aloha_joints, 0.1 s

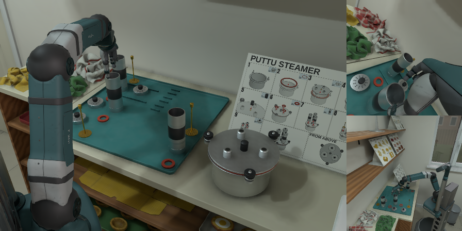R joints -57 16 86 41 0, 371 510 179, 0 0 -100, 55 84 0, 46, tips 15 5 124, 16 88 126, 6 43 74. Torso joints 474. Base. Camera 60 -690 781, 35 75 -56, 90 -43 -2
[-0.998, 0.277, 1.504, 0.714, 0.007, 0.48, 0.015, 0.005, 0.124, 0.016, 0.088, 0.126, 0.006, 0.043, 0.074, 0.474, 0.000, 0.000, 0.000]

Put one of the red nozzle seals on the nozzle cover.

[-0.996, 0.288, 1.551, 0.657, 0.007, 0.47, 0.015, 0.005, 0.124, 0.016, 0.089, 0.126, 0.006, 0.044, 0.075, 0.474, 0.000, 0.000, 0.000]
